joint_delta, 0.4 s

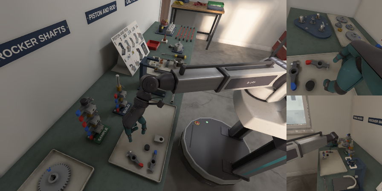R joints -33 92 189 33 -65 -22, 602 506 100, -30 20 -93, 57 82 0, 28, tips 15 15 122, 15 80 123, 6 36 87, -9 31 78, -18 32 70. Torso joints 555. Base. Camera 499 749 624, 22 -66 -72, -93 -36 4

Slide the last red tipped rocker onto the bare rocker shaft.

R473467544552462379499t500500500i500500500m500500500r500499499l501500501 B500500500
